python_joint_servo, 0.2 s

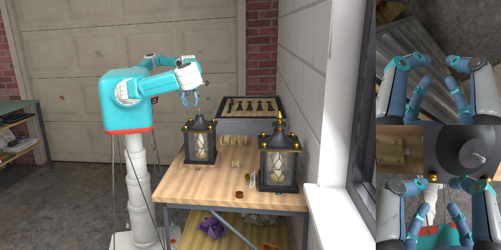R joints 92 59 -64 127 -72 93 58, 326 -163 288, 0 0 -100, -86 -52 0, 42, tips 0 -27 123, 28 0 124, 0 28 123, -28 0 124. L joints 66 94 -57 128 -78 88 -139, 340 370 235, 0 1 -100, -98 17 0, 33, tips 0 23 123, 23 0 123, 0 -23 123, -23 0 123. Torso joints 524. Base. Camera 170 -1642 645, 9 95 -30, 99 -11 -6
right.servo_j([1.599, 1.028, -1.110, 2.218, -1.254, 1.630, 1.011])
right.gripper.move(0.042)
right.move_thumb(0.000, -0.027, 0.123)
right.move_index(0.028, 0.000, 0.124)
right.move_middle(0.000, 0.028, 0.123)
right.move_ring(-0.028, 0.000, 0.124)
left.servo_j([1.150, 1.638, -0.997, 2.231, -1.365, 1.532, -2.434])
left.gripper.move(0.033)
left.move_thumb(0.000, 0.023, 0.123)
left.move_index(0.023, 0.000, 0.123)
left.move_middle(0.000, -0.023, 0.123)
left.move_ring(-0.023, 0.000, 0.123)
torso.move(0.524)
base.move(0.000, 0.000, 0.000)

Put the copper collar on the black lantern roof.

right.servo_j([1.609, 1.089, -1.077, 2.198, -1.208, 1.666, 0.949])
right.move_thumb(0.000, -0.028, 0.123)
left.move_ring(-0.024, 0.000, 0.123)
